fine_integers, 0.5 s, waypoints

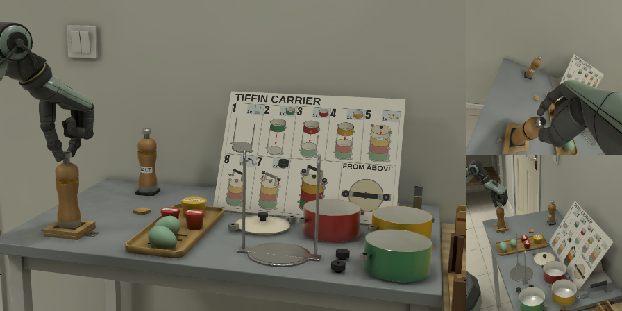R 457 -209 179, 0 0 -100, 86 -51 0, 10, tips 10 35 149, 32 74 150, 8 54 84, -14 51 75. Camera -801 -901 489, 94 25 -22, 26 -97 1
45707,-20913,17883,27240,15605,35,1027,955,3497,14858,3151,7442,14984,823,5427,8422,-1373,5054,7489

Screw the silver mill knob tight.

45714,-20923,17882,27242,15602,33,0,1275,4835,14869,3117,5956,14807,823,5421,8338,-1372,5052,7499
